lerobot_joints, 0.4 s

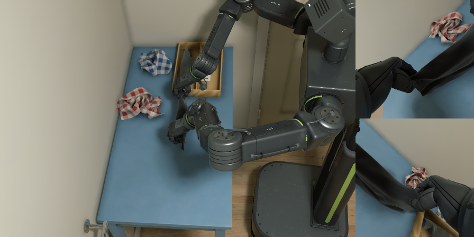R joints 98 28 -118 102 -129 55 -93, 561 -65 887, 0 0 -100, 99 12 0, 0, tips 14 36 102, 18 48 105, 3 50 105, -11 45 102, -23 46 92. L joints 104 35 -125 111 49 -61 101, 538 130 888, 0 0 -100, -99 -11 0, 0, tips 14 -37 102, 18 -50 105, 4 -49 105, -11 -45 102, -23 -46 92. Torso joints 700. Base. Camera 271 971 2154, 18 -58 -79, -98 -20 -8
{"right_j1.pos": 98.5, "right_j2.pos": 27.9, "right_j3.pos": -118.2, "right_j4.pos": 102.0, "right_j5.pos": -128.9, "right_j6.pos": 55.0, "right_j7.pos": -93.4, "right_grip.pos": 0, "right_thumb_x.pos": 13.8, "right_thumb_y.pos": 36.4, "right_thumb_z.pos": 101.9, "right_index_x.pos": 17.8, "right_index_y.pos": 48.5, "right_index_z.pos": 104.9, "right_middle_x.pos": 3.4, "right_middle_y.pos": 49.7, "right_middle_z.pos": 104.7, "right_ring_x.pos": -10.9, "right_ring_y.pos": 44.8, "right_ring_z.pos": 102.0, "right_little_x.pos": -23.2, "right_little_y.pos": 46.4, "right_little_z.pos": 92.2, "left_j1.pos": 103.8, "left_j2.pos": 34.6, "left_j3.pos": -125.0, "left_j4.pos": 110.9, "left_j5.pos": 48.7, "left_j6.pos": -60.7, "left_j7.pos": 100.6, "left_grip.pos": 0, "left_thumb_x.pos": 14.2, "left_thumb_y.pos": -37.0, "left_thumb_z.pos": 101.9, "left_index_x.pos": 18.3, "left_index_y.pos": -49.8, "left_index_z.pos": 105.1, "left_middle_x.pos": 3.6, "left_middle_y.pos": -48.9, "left_middle_z.pos": 104.8, "left_ring_x.pos": -10.9, "left_ring_y.pos": -44.7, "left_ring_z.pos": 102.2, "left_little_x.pos": -22.8, "left_little_y.pos": -46.3, "left_little_z.pos": 92.2, "t1.pos": 699.8, "forward.pos": 0.0, "left.pos": 0.0, "turn_left.pos": 0.0}

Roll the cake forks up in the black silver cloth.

{"right_j1.pos": 95.7, "right_j2.pos": 27.3, "right_j3.pos": -118.9, "right_j4.pos": 100.6, "right_j5.pos": -132.1, "right_j6.pos": 54.1, "right_j7.pos": -91.8, "right_grip.pos": 0, "right_thumb_x.pos": 14.8, "right_thumb_y.pos": 48.7, "right_thumb_z.pos": 96.5, "right_index_x.pos": 16.8, "right_index_y.pos": 38.5, "right_index_z.pos": 100.9, "right_middle_x.pos": 3.7, "right_middle_y.pos": 45.0, "right_middle_z.pos": 102.7, "right_ring_x.pos": -10.8, "right_ring_y.pos": 45.0, "right_ring_z.pos": 102.2, "right_little_x.pos": -23.1, "right_little_y.pos": 46.7, "right_little_z.pos": 92.2, "left_j1.pos": 100.6, "left_j2.pos": 33.9, "left_j3.pos": -125.5, "left_j4.pos": 109.4, "left_j5.pos": 45.5, "left_j6.pos": -60.0, "left_j7.pos": 102.3, "left_grip.pos": 0, "left_thumb_x.pos": 15.2, "left_thumb_y.pos": -50.1, "left_thumb_z.pos": 95.8, "left_index_x.pos": 17.3, "left_index_y.pos": -38.8, "left_index_z.pos": 101.0, "left_middle_x.pos": 3.7, "left_middle_y.pos": -44.2, "left_middle_z.pos": 102.8, "left_ring_x.pos": -10.9, "left_ring_y.pos": -45.5, "left_ring_z.pos": 102.2, "left_little_x.pos": -22.6, "left_little_y.pos": -46.3, "left_little_z.pos": 92.2, "t1.pos": 699.7, "forward.pos": 0.0, "left.pos": 0.0, "turn_left.pos": 0.0}
